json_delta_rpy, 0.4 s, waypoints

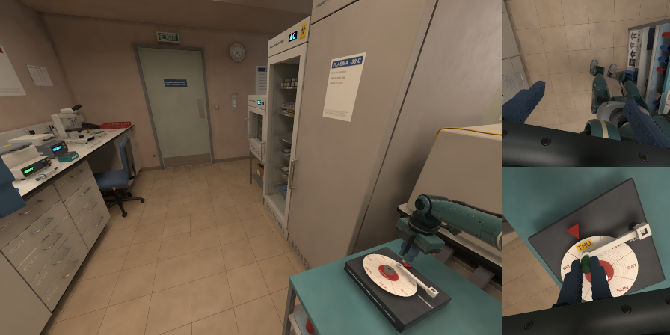R 534 -541 129, 0 0 -100, -100 -5 0, 13. L 259 290 553, 0 0 -100, 0 -100 0, 110. Base. Camera 121 -1 649, 91 -1 -41, -1 -100 0

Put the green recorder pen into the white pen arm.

{"right": {"position": {"x": 0.1, "y": 6.0, "z": -10.0}, "rotation": {"roll": -0.2, "pitch": 0.4, "yaw": 0.2}, "grip": 0.07}, "left": {"position": {"x": 0.2, "y": 0.3, "z": -0.7}}, "base": {"forward": -0.2, "left": 0.1, "turn_left": 0.0}}
